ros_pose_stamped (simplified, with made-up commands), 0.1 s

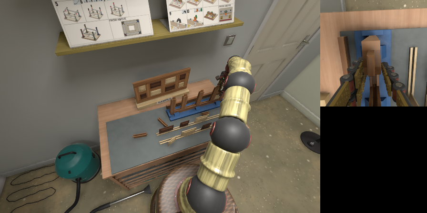R 584 -563 152, 0 0 -100, -100 4 0, 31. Camera 48 158 945, 57 -22 -79, -36 -93 0
pose: {position: {x: 0.5840, y: -0.5626, z: 0.1518}, orientation: {x: 0.691, y: -0.722, z: 0.000, w: 0.000}}
gripper: {position: 0.0313}

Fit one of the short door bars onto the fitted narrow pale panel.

pose: {position: {x: 0.5841, y: -0.5630, z: 0.1510}, orientation: {x: 0.692, y: -0.722, z: 0.002, w: 0.001}}
